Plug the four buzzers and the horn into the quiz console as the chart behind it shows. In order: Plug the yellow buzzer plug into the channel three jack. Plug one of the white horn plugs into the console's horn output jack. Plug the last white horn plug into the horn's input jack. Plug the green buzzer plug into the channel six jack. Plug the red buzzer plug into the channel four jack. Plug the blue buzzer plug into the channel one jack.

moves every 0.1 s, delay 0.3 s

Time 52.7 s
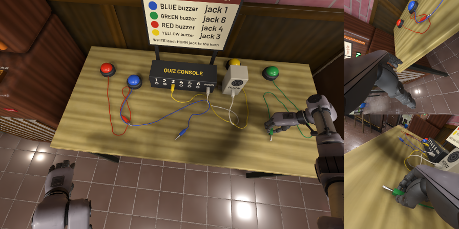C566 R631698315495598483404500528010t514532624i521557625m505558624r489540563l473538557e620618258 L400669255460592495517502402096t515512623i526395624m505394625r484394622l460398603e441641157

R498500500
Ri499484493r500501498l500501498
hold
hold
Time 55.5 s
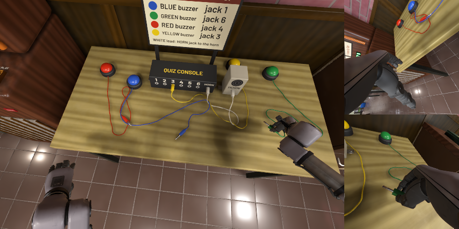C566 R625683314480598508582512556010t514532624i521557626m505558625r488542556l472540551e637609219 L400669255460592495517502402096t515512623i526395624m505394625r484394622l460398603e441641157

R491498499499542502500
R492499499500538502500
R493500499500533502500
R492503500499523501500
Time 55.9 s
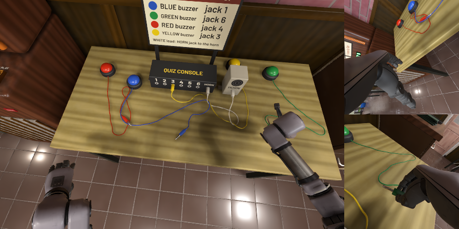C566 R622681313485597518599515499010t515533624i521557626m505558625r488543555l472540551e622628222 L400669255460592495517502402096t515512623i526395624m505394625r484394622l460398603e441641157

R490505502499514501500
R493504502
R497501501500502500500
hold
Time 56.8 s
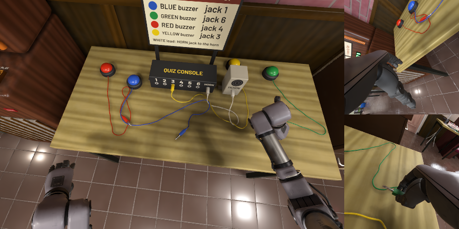C566 R618682313492597523588517457010t515533624i521557626m505558625r488543555l472540551e606639232 L400669255460592495517502402096t515512623i526395624m505394625r484394622l460398603e441641157

B520539558
B523546567
B524548570
B523546568
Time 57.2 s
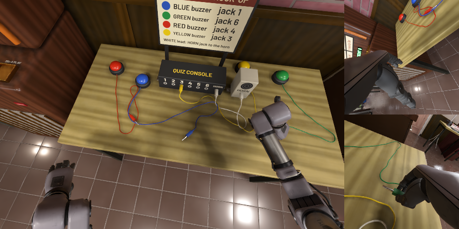C566 R606685317491597523590517461010t515533624i521557626m505558625r488543555l472540551e593642238 L391673249461592493522502402096t515512623i526395624m505394625r484394622l460398603e434645152

B520539557
B516530545
B509518528
B503507511
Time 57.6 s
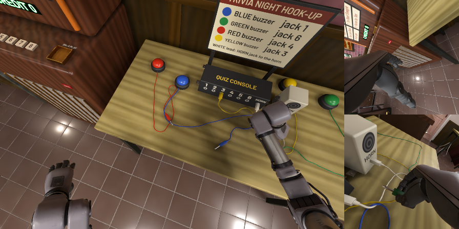C567 R608686314492597523589517458010t515533624i521557626m505558625r488543555l472540551e598643232 L392673252460592494519502402096t515512623i526395624m505394625r484394622l460398603e434645154

hold
hold
hold
hold
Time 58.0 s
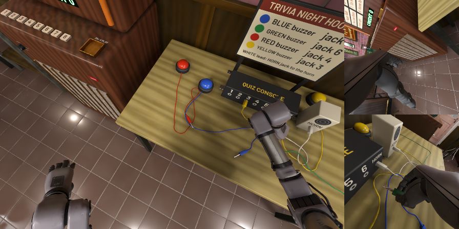C566 R612681317492597523588517456010t515533624i521557626m505558625r488543555l472540551e600637235 L395668259460592495517502401096t515512623i526395624m505394625r484394622l460398603e435640161

hold
hold
R504503506
R508507512501501500500
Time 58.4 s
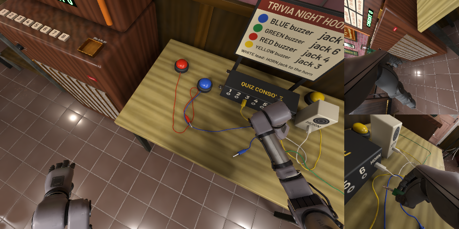C566 R613680317492597523588517457010t515533624i521557626m505558625r488543555l472540551e600637235 L395668259460592495517502401096t515512623i526395624m505394625r484394622l460398603e435640161

R512511519501502499500
R514512522501502499500
R513510522501502500500
R511506519501502500500
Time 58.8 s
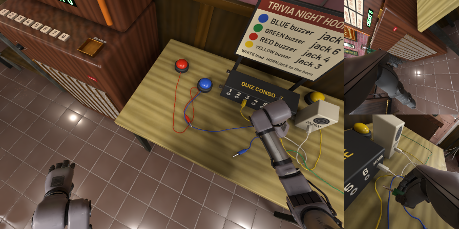C566 R615682320492597524588518456010t515533624i521557626m505558625r488543555l472540551e600637237 L395668259460592495517502401096t515512623i526395624m505394625r484394622l460398603e435640161

R508502514
R505501510
R503500507
R503499506
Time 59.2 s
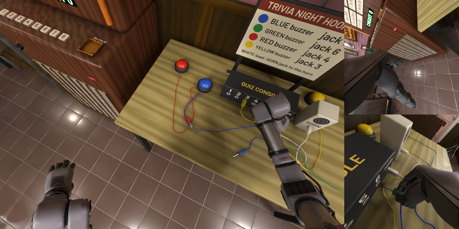C566 R620686329493597525587518454010t515533624i521557626m505558625r488543555l472540551e597637245 L395668259460592495517502401096t515512623i526395624m505394625r484394622l460398603e435640161

R503500505
R503500505
hold
hold
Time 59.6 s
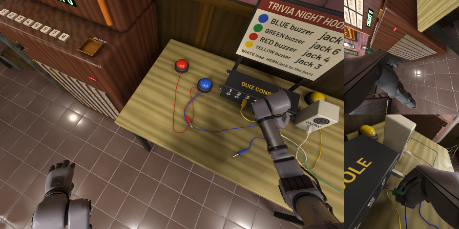C566 R622686332494597525587518454010t515533624i521557626m505558625r488543555l472540551e596636250 L395668259460592495517502401096t515512623i526395624m505394625r484394622l460398603e435640161

hold
hold
hold
R501499500
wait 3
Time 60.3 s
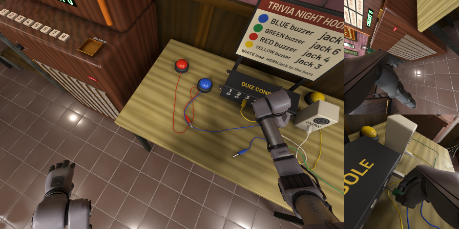C566 R622686333494597525587518454010t515533624i521557626m505558625r488543555l472540551e596636250 L395668259460592495517502401096t515512623i526395624m505394625r484394622l460398603e435640161

R503499505
R505497510501500499500
R507495514502500499500
R506494515502500499500t505527489i499483492m500488494
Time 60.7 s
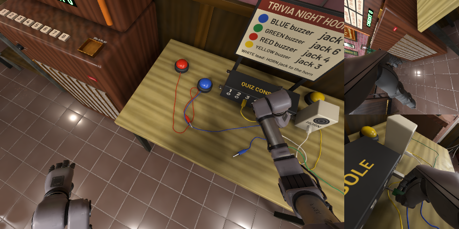C566 R623686333494597525587518454010t515533624i521557626m505558625r488543555l472540551e596635251 L395668259460592495517502401096t515512623i526395624m505394625r484394622l460398603e435640161

R508493518502500499500
R508493519
R509493520t505528489i499484494m500487494
R508494519
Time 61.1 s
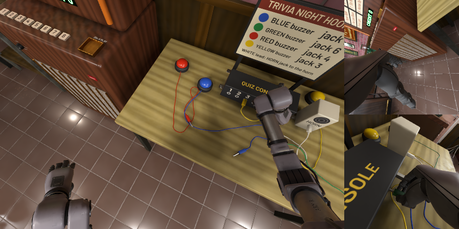C566 R624686336494597525587517453010t513533624i521557625m505558625r488543555l472540551e595634255 L395668258460592495517502401096t515512623i526395624m505394625r484394622l460398603e435640161

R506494514
hold
hold
R503495507502499500500
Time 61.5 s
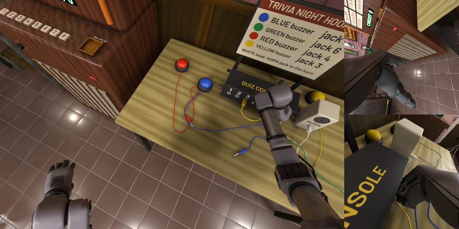C566 R626686340494597525587517453010t512533624i521557626m505558625r488543555l472540551e593633259 L395667258460592495517502401096t515512623i526395624m505394625r484394622l460398603e435640161

R501497503501499500500
R500499500500500500500
R499501497500500500500
hold
hold
